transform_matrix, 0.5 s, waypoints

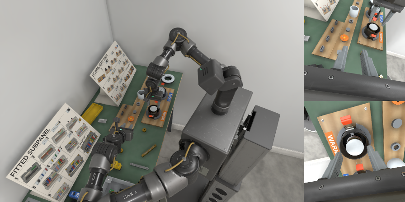R 443 -108 89, 0 0 -100, 96 28 0, 56. L 449 145 160, 30 -78 -54, -93 -36 0, 30. Base. Camera 5 557 1024, 37 -55 -75, -84 -54 -2
right matrix: -0.277 0.961 0.003 0.443 0.961 0.277 0.001 -0.108 0.000 0.003 -1.000 0.089; gripper: 0.056
left matrix: 0.197 -0.932 0.304 0.449 -0.508 -0.362 -0.782 0.145 0.839 0.000 -0.544 0.160; gripper: 0.030
base: 0.000 0.000 0.000

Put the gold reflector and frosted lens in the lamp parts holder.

right matrix: -0.278 0.961 0.002 0.444 0.961 0.278 0.002 -0.109 0.001 0.003 -1.000 0.061
left matrix: 0.196 -0.932 0.303 0.449 -0.508 -0.361 -0.782 0.145 0.839 -0.001 -0.545 0.160
